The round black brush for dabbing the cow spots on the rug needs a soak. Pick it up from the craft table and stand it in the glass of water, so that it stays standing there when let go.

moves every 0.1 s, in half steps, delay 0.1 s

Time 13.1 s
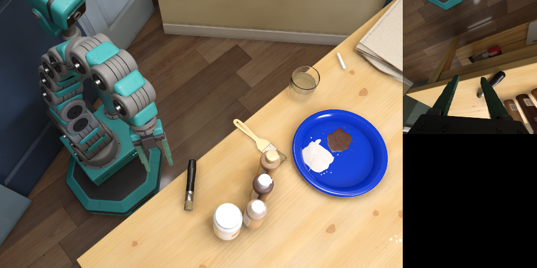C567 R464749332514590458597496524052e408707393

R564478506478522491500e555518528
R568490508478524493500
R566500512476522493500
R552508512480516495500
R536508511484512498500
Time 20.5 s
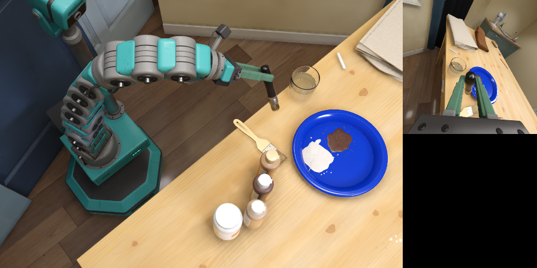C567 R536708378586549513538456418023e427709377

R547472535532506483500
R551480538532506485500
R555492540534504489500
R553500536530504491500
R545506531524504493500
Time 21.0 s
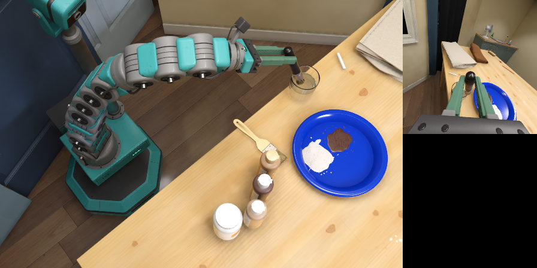C567 R551703389592533522529480407023e434712379

R525504519516502496500
R506500508
R498496502
hold
hold
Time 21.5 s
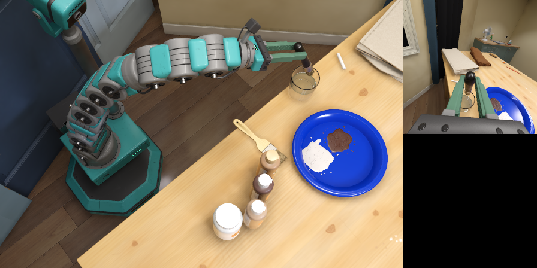C567 R557704392593529523528488405023e438714380

R496516500
R496536500
R498554500
R502562500
R502564502
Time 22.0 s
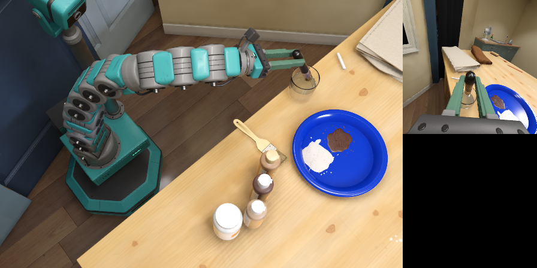C567 R557714392593528524528489405023e435714382

R500558504
R500548502
R500538500
R500526498
R500516500
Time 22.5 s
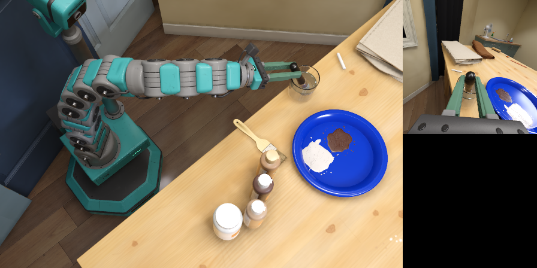C567 R558728393593529524528488405023e432717383

hold
hold
hold
R496500500500500500518
hold
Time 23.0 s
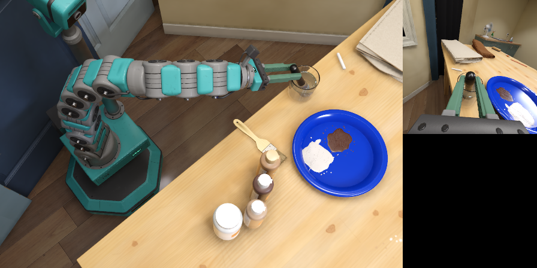C567 R558730393593529523528488405023e432717383

hold
hold
hold
hold
hold
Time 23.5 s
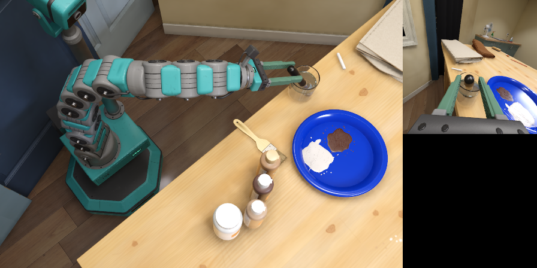C567 R558730393593529523528488405041e432717383

hold
R486492496500500500513
R464484491
R440474486
R417466480
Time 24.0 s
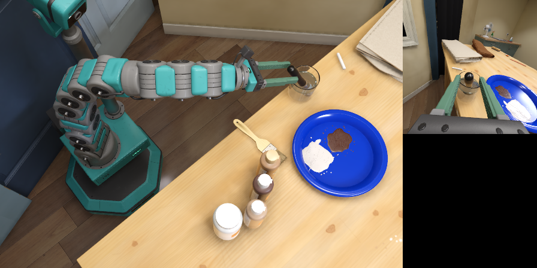C567 R553728391593529523528488405049e429716382

R407462477500500500500
R407462475
R431472482
R468484491
hold
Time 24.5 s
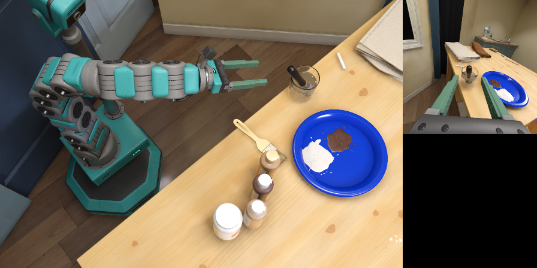C567 R532720386593528523528488405054e408711381

R500500498
hold
hold
hold
hold
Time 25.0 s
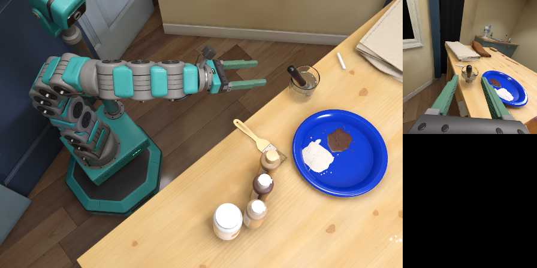C567 R532720386593529523528488405054e407711381

hold
hold
hold
hold
hold
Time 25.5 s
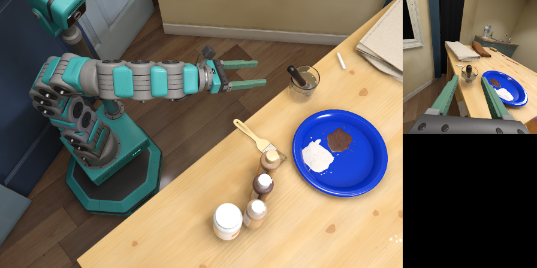C567 R532720386593529523528488405054e407711381

hold
hold
hold
hold
hold
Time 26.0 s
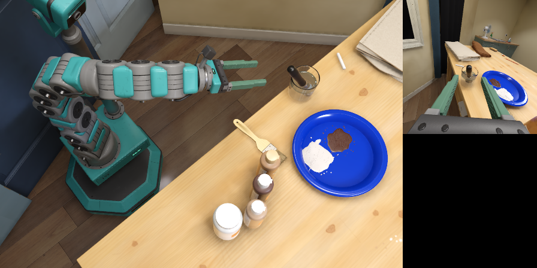C567 R532720386593529523528488405054e407711381

done
